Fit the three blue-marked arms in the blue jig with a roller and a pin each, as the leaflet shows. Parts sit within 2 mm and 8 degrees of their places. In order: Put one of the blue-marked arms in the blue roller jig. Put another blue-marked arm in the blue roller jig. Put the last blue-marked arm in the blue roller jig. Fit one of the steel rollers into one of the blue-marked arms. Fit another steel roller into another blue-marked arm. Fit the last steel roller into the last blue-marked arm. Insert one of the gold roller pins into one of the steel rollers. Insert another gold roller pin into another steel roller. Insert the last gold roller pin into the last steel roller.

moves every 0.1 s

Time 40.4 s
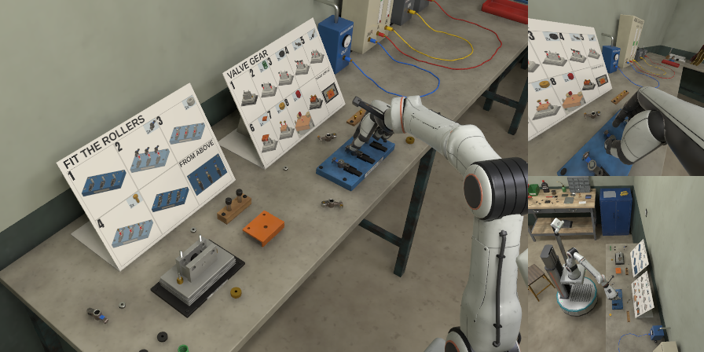C542 R566754575461591517530495595015t522541676i522593678m509561601r486558590l469556580e602671434

R486462488499485496500m500500503r500500503l501500502
R480464483499483496500m500500503r500500503l501500502
R476467480499482495500m500500503r500499502l500500503
R473471477499482495500
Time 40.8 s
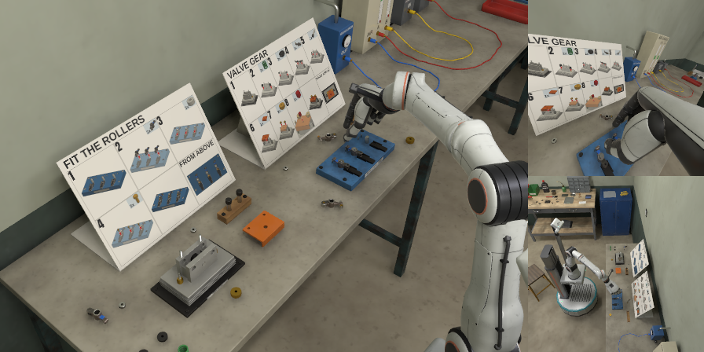C542 R557740568466594506505495600015t522541676i522593678m509561604r486557593l469556583e603670430

R470475474500482496500
R469478473500482496500l501500501
R469481473500482496500
R467483472500482496500
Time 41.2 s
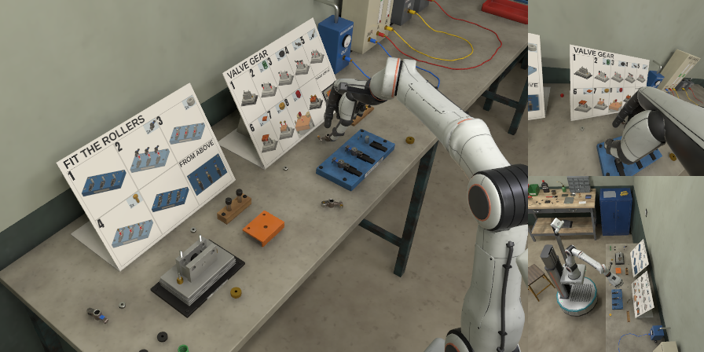C542 R544731556472596499478495597015t522541676i522593678m509561605r486557594l470556585e602669426

R467485471501483496500
R466487470501482496500
R467489471501482496500
R466490470501482496500
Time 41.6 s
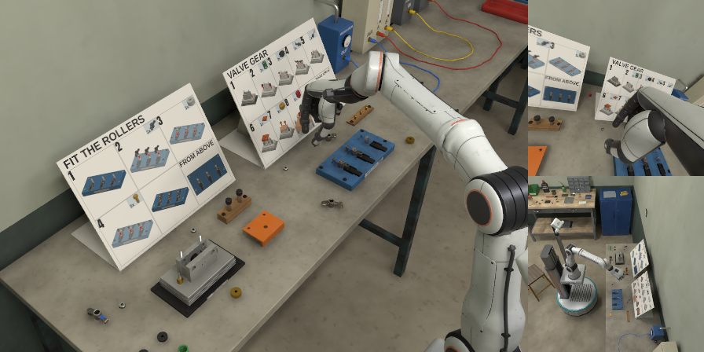C542 R529726543480598495452495588015t522541676i522593678m509561605r486557594l470556585e600668424

R466491469502483497500
R467492470502483497500
R467493470502483497500
R466495470503483497500
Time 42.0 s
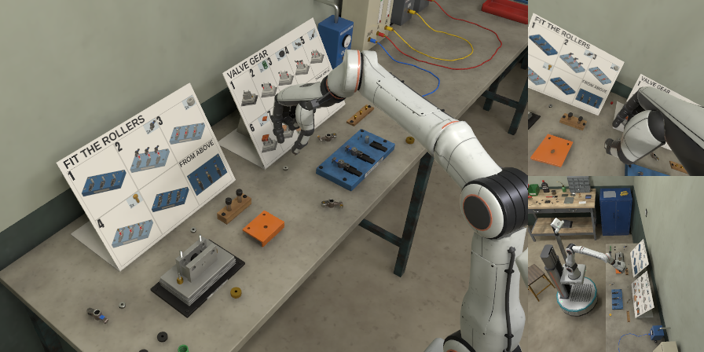C542 R514723530488599495431495572015t522541676i522593678m509561605r486557594l470556585e598668422

R466496470503483498500
R467496469503483498500
R467497469503482498500
R467498469503483498500
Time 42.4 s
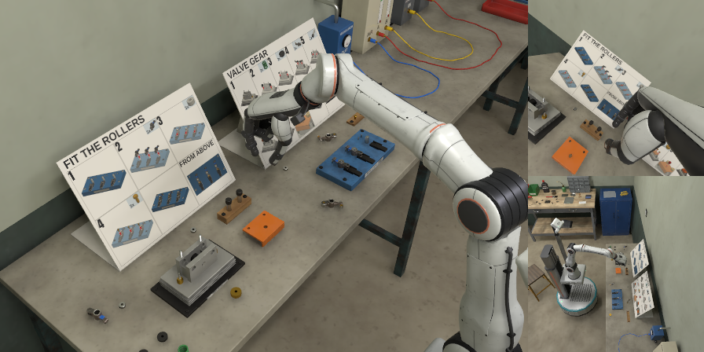C542 R499721517494600499414495551015t522541676i522593678m509561605r486557594l470556585e595668422

R466499469503483498500
R467500469504483499500
R467501469504482500500
R467501469504483500500
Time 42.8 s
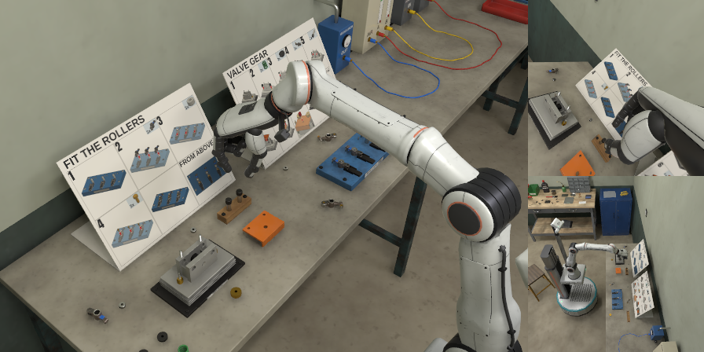C542 R484722504496600504403495526015t522541676i522593678m509561605r486557594l470556585e591669423

R468502470504483500500
R467502469504483500500
R468503469504483500500
R469505470504483501500
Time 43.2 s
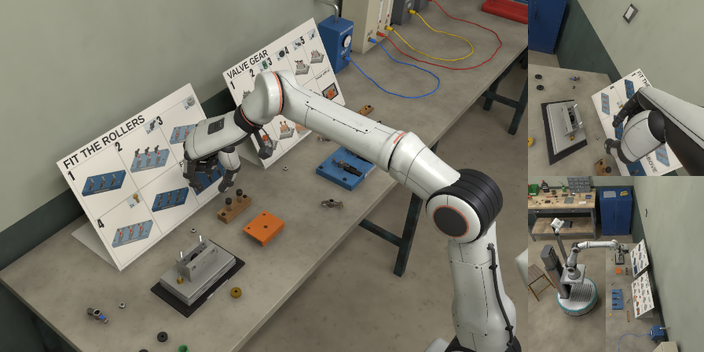C542 R468723490496599511400496499015t522541676i522593678m509561605r486557594l470556585e585671424

R468506470504483502500
R469506470504483502500
R470507470504483502500
R470507471504483502500
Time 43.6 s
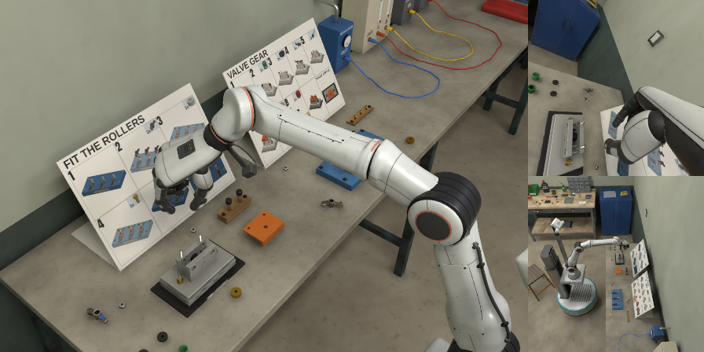C542 R454726477491598516404496472015t522541676i522593678m509561605r486557594l470556585e577674425

R470509471504484502500
R469511470504483503500
R470512471503483503500
R473511475503484503500
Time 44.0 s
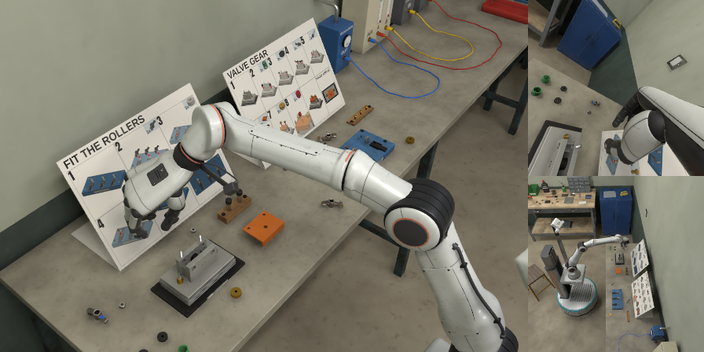C542 R439731465484597519414496448015t522541676i522593678m509561605r486557594l470556585e568678426

R484508485502490503500
R496502495
hold
R502498501
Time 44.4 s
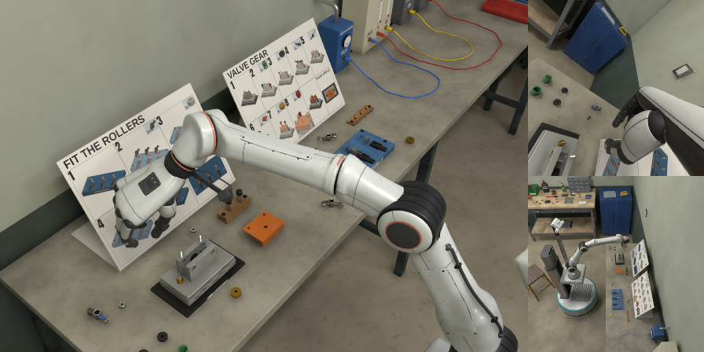C542 R436733462481596519418495443015t522541676i522593678m509561605r486557594l470556585e565680426

hold
hold
R502498501
R503498502
hold
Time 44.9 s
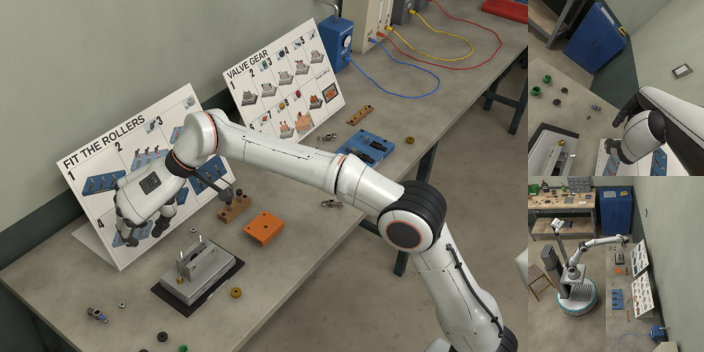C542 R436733463481596519418495444015t522541676i522593678m509561605r486557594l470556585e565680426

hold
hold
R488507488502492501500
R475515477503485502500
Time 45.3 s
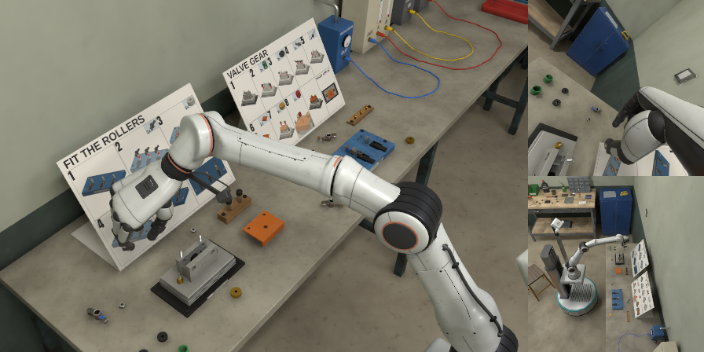C542 R432735459478596519423495437015t522541676i522593678m509561605r486557594l470556585e563681426

R471521473503483503500
R473520474503483504500
R475523475503483505500
R476528477503482505500
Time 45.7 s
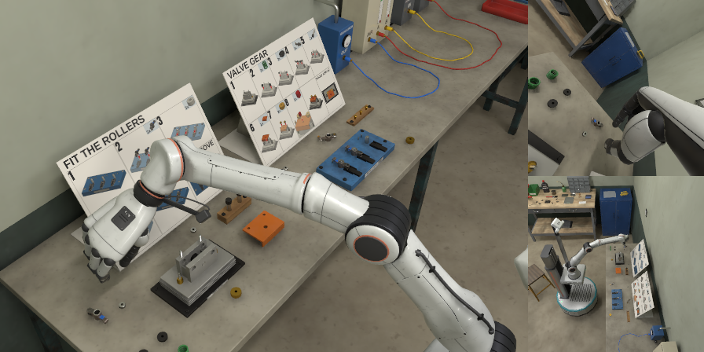C542 R420745448469593518442496419015t522541676i522593678m509561605r486557594l470556585e552690427

R478531481502482505500
R481534484502483505500
R486532489502485505500
R492526494501487504500
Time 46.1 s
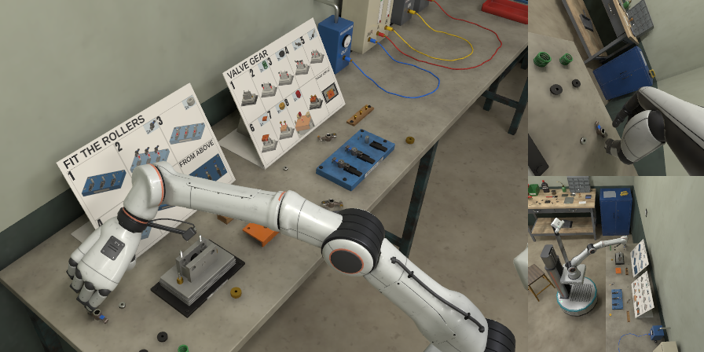C542 R411759442459590512464496407015t522541676i522593678m509561605r486557594l470556585e542700429

R497518497500489503500
R500511500500492503500
R501505500500495502500
R501502500500497501500
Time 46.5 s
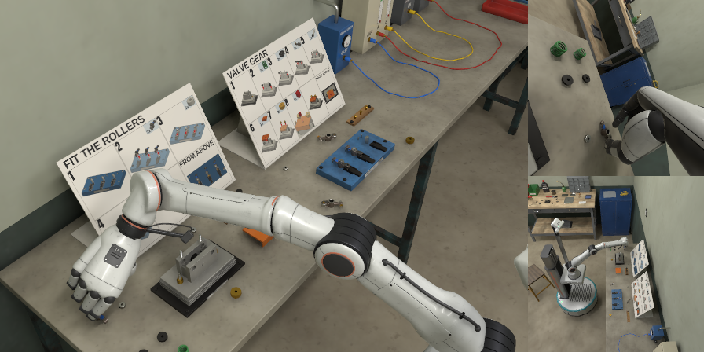C542 R410764441455589508475496403015t522541676i522593678m509561605r486557594l470556585e539705431

R501501500
hold
hold
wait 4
R500500499
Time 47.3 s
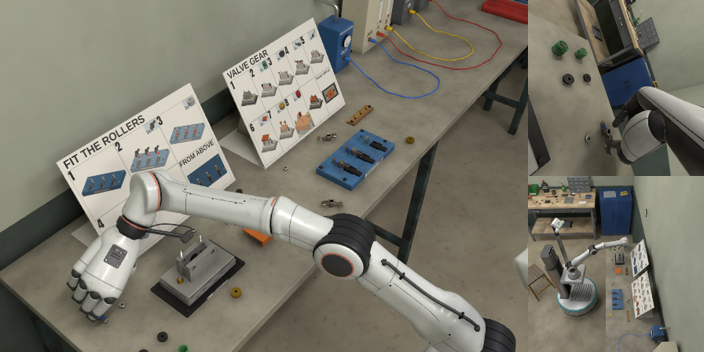C542 R410765441455589508475496403015t522541676i522593678m509561605r486557594l470556585e539706431

R499502498500499500500
R499504497
R500505498
R500504499
